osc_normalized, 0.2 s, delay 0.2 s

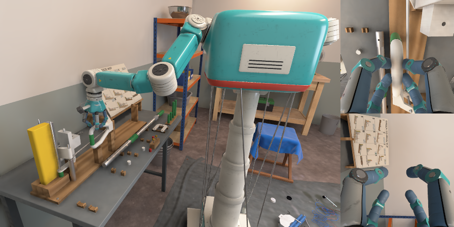R 307 125 469, 3 100 -3, 71 0 70, 42, tips 0 -28 123, 28 0 123, 0 28 123, -28 0 123. L -173 678 199, 0 7 -100, -55 84 5, 22, tips 0 17 122, 18 0 122, 0 -18 122, -17 0 122. Base. Camera -920 296 584, 93 7 -37, 9 -99 4

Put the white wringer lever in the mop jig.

[0.000, 0.000, 0.000, 0.000, 0.000, 0.000, 0.33, 0.000, 0.000, 0.000, 0.000, 0.000, 0.000, 0.000, 0.000, 0.000, 0.000, 0.000, 0.000, -0.005, 0.001, -0.014, 0.000, 0.000, 0.000, 0.89, 0.000, 0.000, 0.000, 0.000, 0.000, 0.000, 0.000, 0.000, 0.000, 0.000, 0.000, 0.006, 0.000, 0.000, 0.000]
